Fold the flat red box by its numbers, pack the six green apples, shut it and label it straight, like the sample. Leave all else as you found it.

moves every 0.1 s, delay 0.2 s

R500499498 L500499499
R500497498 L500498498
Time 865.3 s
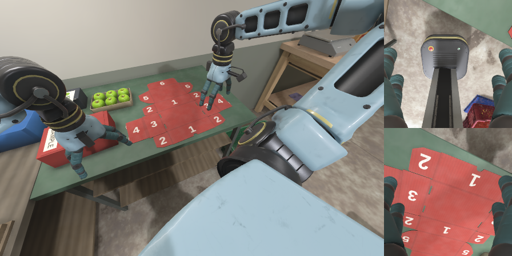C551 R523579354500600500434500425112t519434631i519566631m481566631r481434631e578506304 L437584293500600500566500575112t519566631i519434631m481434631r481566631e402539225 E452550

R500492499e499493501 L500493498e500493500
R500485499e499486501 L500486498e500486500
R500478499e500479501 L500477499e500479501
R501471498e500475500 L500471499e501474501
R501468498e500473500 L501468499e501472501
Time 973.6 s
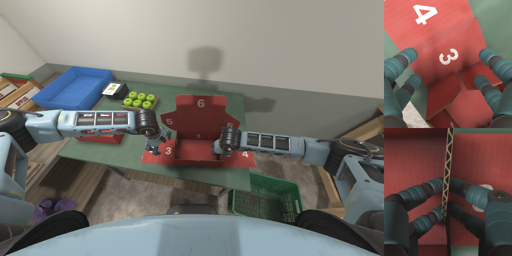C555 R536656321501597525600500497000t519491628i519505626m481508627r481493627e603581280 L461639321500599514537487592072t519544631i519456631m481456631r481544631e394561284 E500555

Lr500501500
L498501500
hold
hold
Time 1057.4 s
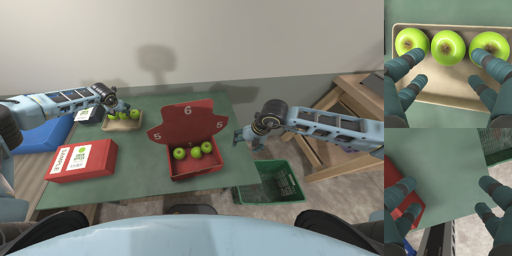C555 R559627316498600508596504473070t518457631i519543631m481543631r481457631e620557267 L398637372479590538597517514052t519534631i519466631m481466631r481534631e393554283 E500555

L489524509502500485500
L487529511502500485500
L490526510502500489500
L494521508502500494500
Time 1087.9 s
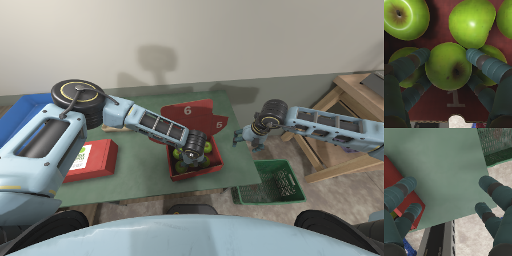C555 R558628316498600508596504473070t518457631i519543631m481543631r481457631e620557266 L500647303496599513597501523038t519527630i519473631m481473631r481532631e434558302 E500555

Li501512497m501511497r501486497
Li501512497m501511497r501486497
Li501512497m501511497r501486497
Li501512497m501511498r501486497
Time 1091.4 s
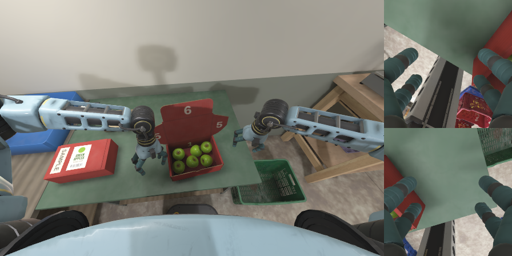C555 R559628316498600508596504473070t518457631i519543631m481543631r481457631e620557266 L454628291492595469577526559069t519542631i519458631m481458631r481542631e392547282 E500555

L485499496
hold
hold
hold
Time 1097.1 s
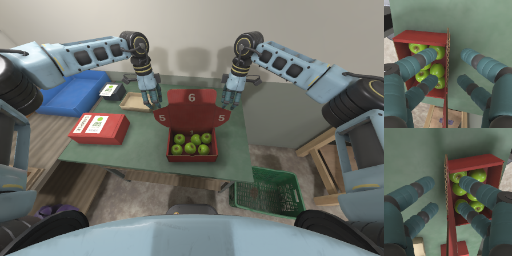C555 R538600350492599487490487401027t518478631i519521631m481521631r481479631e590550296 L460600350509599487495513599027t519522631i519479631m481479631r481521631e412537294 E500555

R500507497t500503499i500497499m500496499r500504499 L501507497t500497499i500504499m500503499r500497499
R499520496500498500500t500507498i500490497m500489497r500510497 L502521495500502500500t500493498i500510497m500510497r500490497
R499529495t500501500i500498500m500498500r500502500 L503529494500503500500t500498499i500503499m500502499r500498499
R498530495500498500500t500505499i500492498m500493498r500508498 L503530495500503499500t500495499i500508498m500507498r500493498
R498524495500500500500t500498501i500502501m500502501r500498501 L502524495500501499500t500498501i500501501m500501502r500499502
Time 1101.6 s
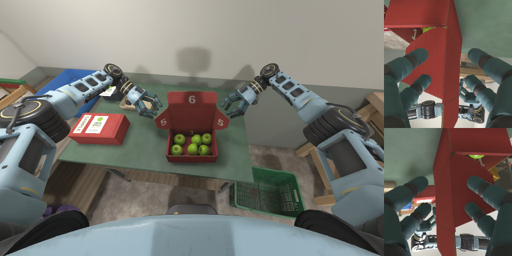C555 R543615354431566472526487404043t519470631i519529631m481530631r481470631e590569293 L456615353570566473524513596044t519530631i519470631m481470631r481530631e408562293 E500555

R493505487503502508500 L509505489503501492500
R486510476505502514500 L517510479506502486500
R479508470507499513500 L523509473508506487500
R474503470508493507500 L527504472508509493500e489503492
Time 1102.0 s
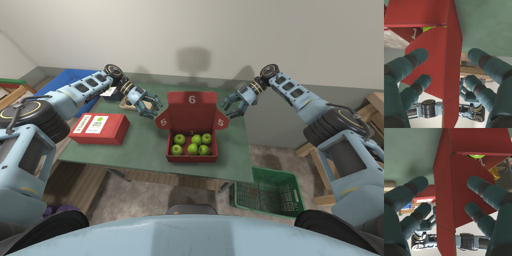C555 R541616352428564473526489404043t519470631i519529631m481530631r481470631e595572289 L457616351573563474526511596044t519530631i519470631m481470631r481530631e405564290 E500555

R470500475509489501500 L529500477509512500500
R470500481511489496500t500501500i500499500m500499500r500501500 L529499482511511504500t500499500i500501500m500501500r500499500
R476500483514492494500i500500501 L522500484515508506500t500496499i500506499m500507499r500494499
R485501483518496493500i500499500 L513501483519503506500t500492499i500512498m500513498r500488498
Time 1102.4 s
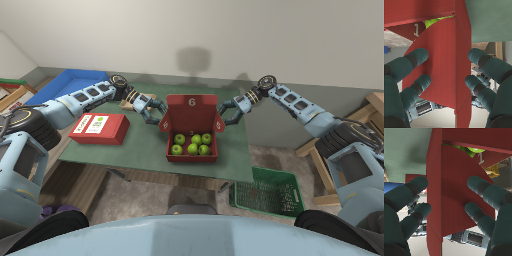C555 R533618343425561473534501406043t519470631i519529631m481529631r481470631e599574286 L466618343574561472536499593044t519530631i519470631m481470631r481530631e401564288 E500555

R493501481521498494500t500505499i500494499m500493499r500507499 L505502481522500506500t500488497i500518496m500519495r500482496
R497502480523500495500t500501500i500499500m500499500r500501500 L501502480523499505500t500501501i500498501m500499501r500502501
R500503480523501496500t500504499i500494499m500494499r500506499 L499503480523499504500m500495502
R500505481523501496500t500501500i500499500m500499500r500501500 L499505481523500503500t500506502i500490502m500492502r500506502
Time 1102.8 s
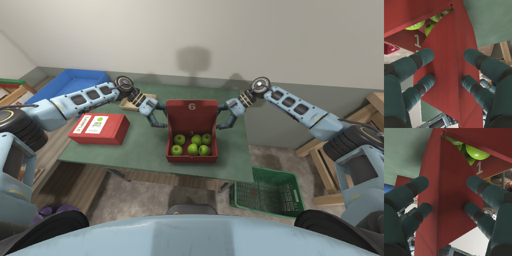C555 R528619338432571484540517410038t519473631i519527631m481529631r481473631e606573280 L471619338568571484541481589023t519521629i519482629m481479629r481523630e393561282 E500555

R501507481523501498500t500500501i500501500r500500501 L499507482523500502500i500495501m500493501r500505501
R501508481523500499500t500499501 L499508482523500500500r500501501
R504510481524500500500t500499500 L497509482523500499500
R505510483523500500500m500499501r500502500 L495509483522500499500r500499500
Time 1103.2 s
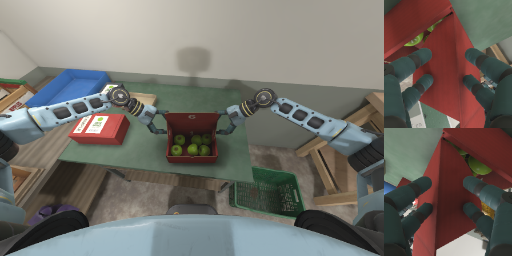C555 R528621333434575505540540417036t519474631i519526631m481527631r481472631e615571270 L470621333565576504542459581037t519527631i519473631m481472631r481528631e385560273 E500555

R504507488516500500500r500503499 L495506488515500499500
Rr500504499 Lm500501500r500498499
R501501497r500505498 Lm500502500r500497499
Rr500506498 L500500499501500500500m500503500
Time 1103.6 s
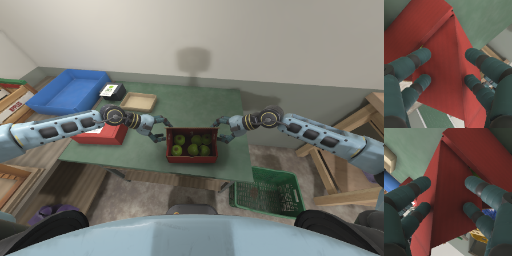C555 R530623329434572523540558429038t519473631i519527631m481527631r481469632e619570263 L469623329566572521541442570038t519527631i519473631m481470631r481529632e381560266 E500555

L500500499r500496499
Rr500507499
Rr500507499 Lr500496499
L495496498496501498500t500502500i500498500m500498500r500498499
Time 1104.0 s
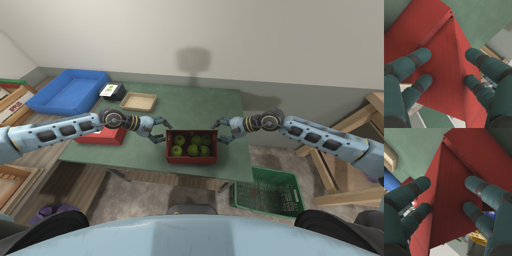C555 R530624328434572523540559430038t519473631i519527631m481527632r481470631e619569262 L469624329566572522541441569038t519527631i519473631m481472631r481529631e381560265 E500555

Rm500499499r500507499 L486490496489503494500r500499499
Rr500508499 L481480491484504486500m500499500r500499500
Rm500498499 L484470486485503478500
Rr500508499 L491462481488500473500t500497499i500504499m500505499r500497500
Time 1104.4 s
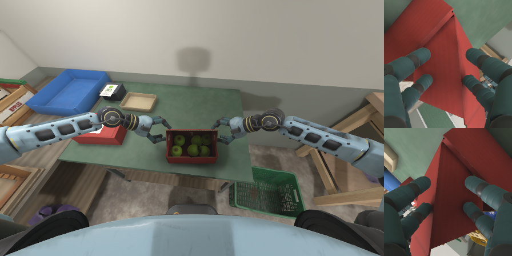C555 R530624328434572523540559430038t519473631i519527631m481528631r481471631e619569262 L466622328569571516540444573041t519528631i519472631m481471631r481527630e379560263 E500555

L497459477492497471500t500492498i500511498m500511497r500491498
Rr500508498 L500458476494496470500t500498500i500503500m500503500r500498500
L502458475496495470500t500494499i500509498m500509498r500491498
L502463478496495473500t500502501i500497501m500497501r500503501
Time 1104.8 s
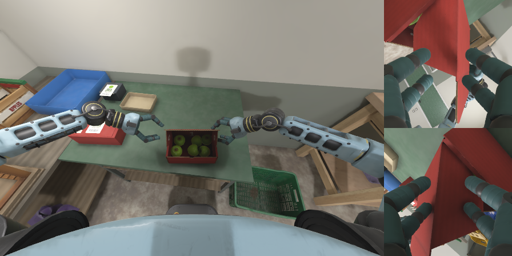C555 R530623328434572523540559430038t519473631i519527631m481528631r481472631e620569262 L464609321587549508523445581032t519524630i519476630m481477630r481523630e376560254 E500555

Rm500497499r500508498 L502471483497495479500
Rr500508499 L502481489498497486500
Rm500497500 L502490493499499492500
Rm500497500r500509499
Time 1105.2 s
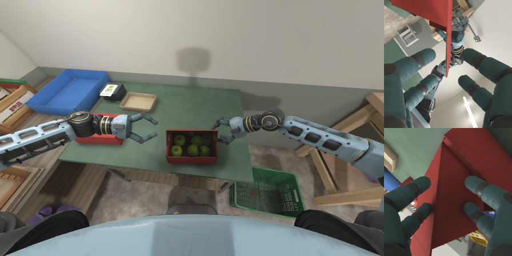C555 R530623329434572523540559430038t519473631i519527631m481528631r481472631e619570263 L464597315597522512502445583032t519525631i519476631m481477630r481523630e374558246 E500555

Rm500497500
hold
hold
hold
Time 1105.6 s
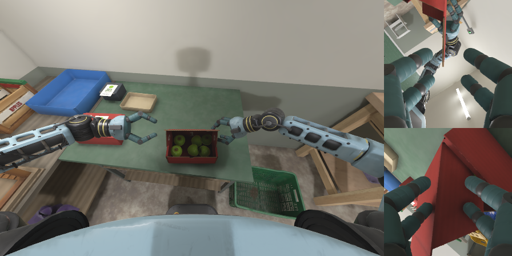C555 R530623329434572523540559430038t519473631i519527631m481527631r481473631e619570263 L465596314598518512499445584034t519525631i519475631m481475631r481525631e374558246 E500555

hold
Rm500496500 L501499498
hold
hold
Rr500508498
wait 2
L508502499502500500500t500498500i500503500m500503500r500497500
Rm500498499 L515504500504501500500t500493498i500511497m500511497r500489497
L520505500505501500500t500495500i500504500m500504500r500496500
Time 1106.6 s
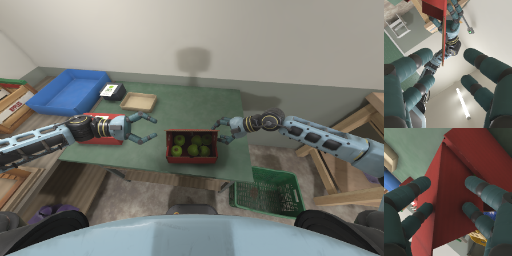C555 R530623329434572523540559430038t519473631i519527631m481527631r481473631e619570263 L465596314598518512499445583034t519525631i519475631m481475631r481525631e374558246 E500555

L521505500505501500500t500496499i500507499m500506499r500494499
L519504500t500498501i500501501m500501501r500499501
Rr500507498 L518503500t500498499i500504499m500504499r500496499
L516502500t500492498i500512496m500513496r500487496
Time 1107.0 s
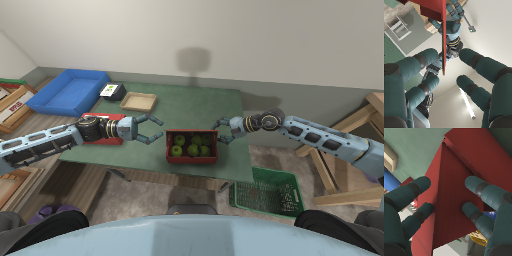C555 R530623328434572523540559430038t519473631i519527631m481527631r481473631e619570263 L472597314598517512500441580021t519519630i519482630m481482630r481518630e375561250 E500555

L514501500t500497501i500503501m500502501r500498501
L510501500m500501502r500499502
Rm500499500 Lt500499502i500493503m500498503r500502503
Lt500498500i500502500m500502500r500498500
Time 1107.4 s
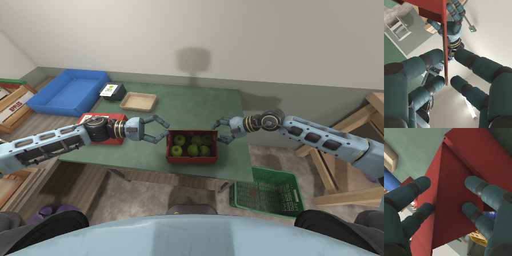C555 R530623328434572523540559430038t519473631i519527631m481526631r481473631e619570263 L477598315598517512500440580012t519515631i519487630m481487630r481513630e376563253 E500555

Lt500491496i500513495m500513495r500487495
Lt500499500i500503500m500501500r500500501
Rm500500501 Lt500496499i500506498m500506498r500495498
Lt500493498i500512495m500511495r500489495
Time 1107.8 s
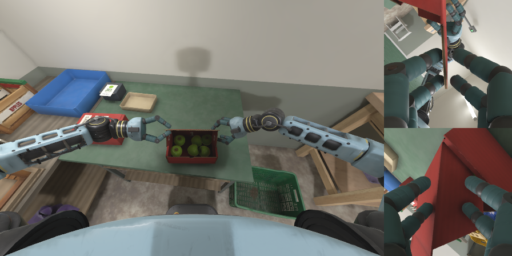C555 R530623328434572523540559430038t519473631i519527631m481526631r481473631e619570263 L477598315598517512500440580004t519510629i519490630m481492629r481508629e376563254 E500555

Rr500507499 Lt500486493i500521488m500521488r500478488
Lt500487493i500522487m500522487r500478487
Lt500490495i500520489m500519489
Li500520488m500520488
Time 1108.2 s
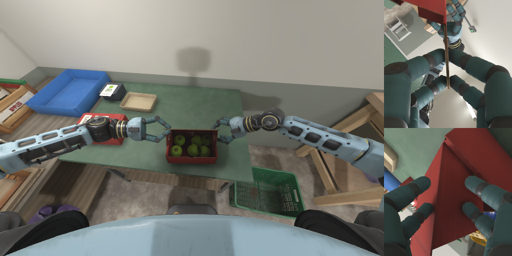C555 R530623328434572523540559430038t519473631i519527631m481527632r481473631e619570263 L477598315598517512500441580000t519506628i519492629m481494628r481507629e376563254 E500555

hold
Rm500500499 Lt500490495r500478487
Rm500501499 L499499498502500500500
L499502496512501501500
R502499499499500500500t500497500i500503500m500503500r500504499 L499505493524502502500e499499497
R512493498493498502500m500504500 L499507491534502503500
R522484497486497504500t500495500i500505500m500507500r500501499 L500509490539502503500
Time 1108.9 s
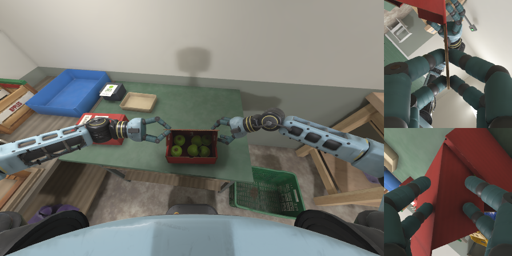C555 R530623328434572523540559429038t519473631i519527631m481527631r481473631e619569263 L477599314598516513502432573000t519505628i519492629m481494628r481507629e376563253 E500555

R525471498480501499500m500504500r500499499 L500512490541502504500t500492495i500522487
R521461498476506491500t500495500i500506500m500505500r500493500 L500514490543502506500
R512455499475512481500r500491501 L500516492544502507500
R502455499475517473500t500495500i500505500m500505500r500490501e482481540 L500517494545501507500t500493496
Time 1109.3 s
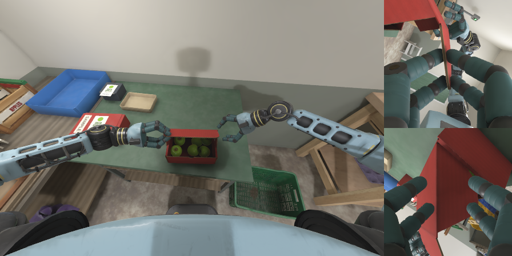C555 R537616328435576508539543419048t519468631i519532631m481533631r481473630e620566263 L477603311598513517506407535000t519504627i519491629m481495628r481508629e376565251 E500555

R491458498477519469500t500496500i500504500 L500518496544500508500
R480463497479521467500t500495500i500505500m500505500r500493500 L500519497543499508500
R468469495481521467500t500495500i500505500m500505500r500494500 L500518499540498507500
R458475493483521467500t500495500i500505500m500505500r500494500 L500517500537497506500i500523486
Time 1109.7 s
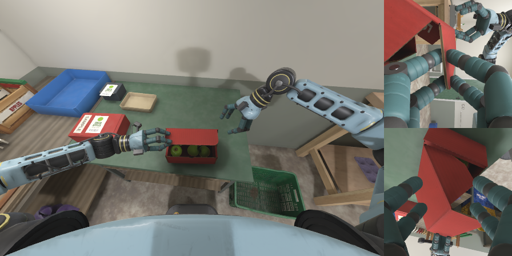C555 R536602327463593495529506404058t519463631i519537631m481537631r481463631e612560278 L477609310597511522515402486000t519504627i519490629m481495628r481508629e376568249 E500555

R450482493487518471500r500496500 L500513501530497505500
R445489494490514477500 L500509501522497504500t500493497
R446497495494509485500 L500505500513498503500
R451502496497505492500 Li500522487
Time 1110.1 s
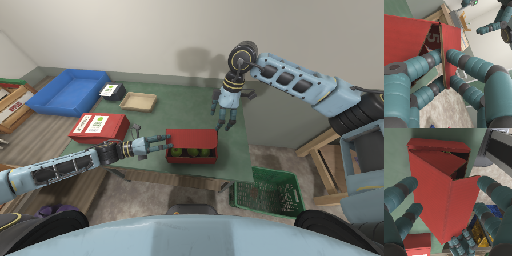C555 R522596325494598482505482402067t519458631i519541631m481542631r481458631e590554296 L477614310596508528521414453000t519504627i519491629m481495628r481508629e377573247 E500555

R459505498
R468505499
R480503499 Lt500494497
Li500523486
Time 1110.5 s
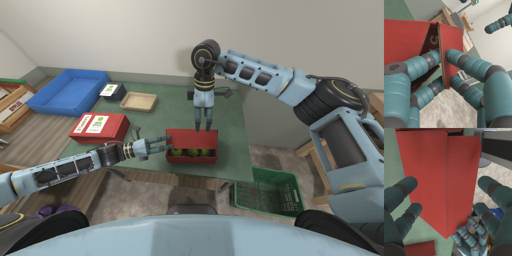C555 R506597324501598479500479402068t519458631i519542631m481542631r481458631e575553302 L477614311595508529522417449000t519504627i519490630m481495628r481508629e378573247 E500555

hold
hold
hold
hold
Lt499495497
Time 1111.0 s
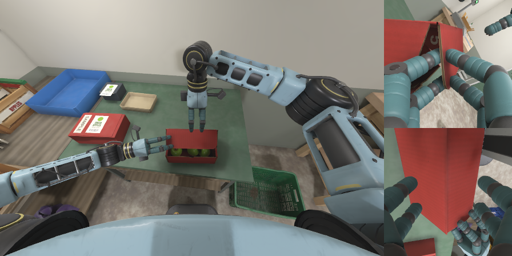C555 R504597324500598480500480402068t519458631i519542631m481542631r481458631e573553302 L477614311595508529522417450000t519504627i519490630m481495628r481508629e378573247 E500555

R502500500
Lr500477486
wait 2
R501514496500501500500 Lt500495498m500519489r500478487
R501528494t500501500m500499500r500501500 Lt500496499i500521488m500517490r500479489
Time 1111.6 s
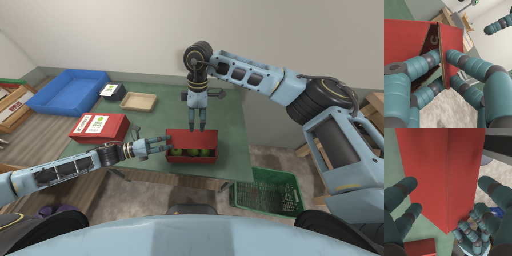C555 R504597324500598480500480402068t519458631i519542631m481542631r481458631e573553302 L477614311595508529522417450000t518504627i519490630m481495628r481508629e378573247 E500555

R501536492500501500500 Lt500497499m500516490r500480489
R501535492501501500500i500499500 Li500520488m500516491r500481490
R501526494t500505500i500492500m500492500r500507500 Lt500498499i500519489m500515492r500482491
R501515496502501500500t500503500i500497500m500497500r500503500 Lt500499499i500514492m500511494r500486493
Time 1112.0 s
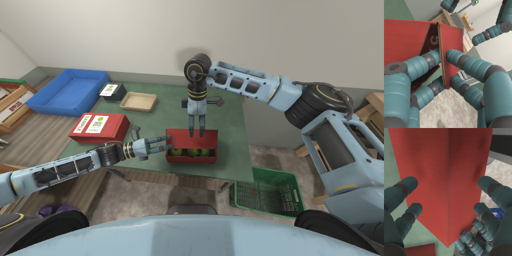C555 R504608322500598480499480402067t519458631i519542631m481541631r481458631e574558302 L477614311595508529522417450000t518504628i519490630m481495628r481508629e378573247 E500555

R502507497t500507500i500490500m500490500r500510500 Lt500499500i500505498m500504498r500495498e501505497
Rt500500501i500501500m500501500r500499500 Lt500501500i500499500m500499500r500501500
Rt500499500 L501500498t500503500i500497500m500497500r500503500
Ri500503500m500503500 Lm500497500
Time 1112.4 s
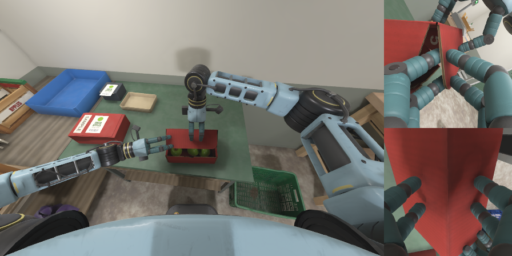C555 R504612321500598481498481402056t519464631i519536631m481536631r481465631e575560302 L477614311595508529522417449000t519505628i519489630m481494629r481510629e378574246 E500555

Ri500503501m500503501r500498500
Li500498500
R501500499
Ri500501500m500501500 Lt500505501i500494500m500496500r500503500
Lt500507502i500492501m500494501r500506501e501504497
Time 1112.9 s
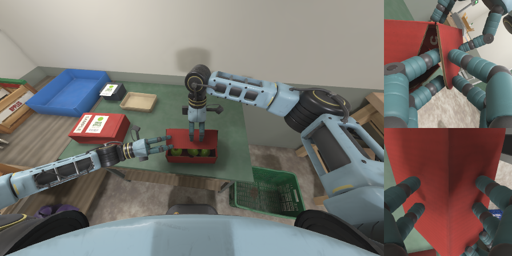C555 R504612322500598481498481402062t519461631i519540631m481539631r481462631e575560302 L477614310595507530523417449004t519508628i519488630m481491629r481513629e378574246 E500555

Lt500508503i500491502m500493502r500508502
Ri500499500 Lt500506502i500490502m500494502r500507502
Rm500499500 L499500500t500505501i500488502m500495501r500502501
L493499498i500488503m500497501
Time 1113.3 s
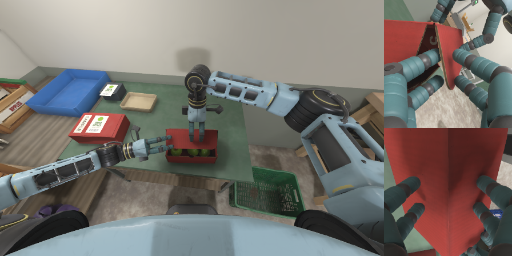C555 R504612322500598481498481402063t519461631i519541631m481540631r481462631e575560302 L477614310595507530523417448013t519515630i519485629m481486630r481518630e378575245 E500555

Ri500498500m500498500 L485499495i500488502e496492491
L474498492i500489502
Ri500497500m500497500 L467498492499501501500m500499500
L468501508494504506500i500503500
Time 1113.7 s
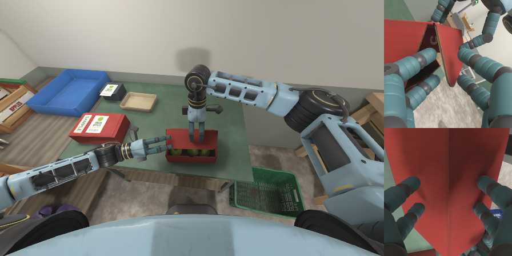C555 R504612321500598481498481402063t519461631i519541631m481541631r481462631e575560302 L474614310595508530523417449027t519518631i519476631m481482631r481520631e376572242 E500555

Ri500496500 L474505530488508512500i500508499
Rm500497500 L481509553482512518500
Rm500497500 L486513568477513523500i500506499r500499500
Ri500496499 L490516576474513527500t500497499i500505498m500505499r500495499
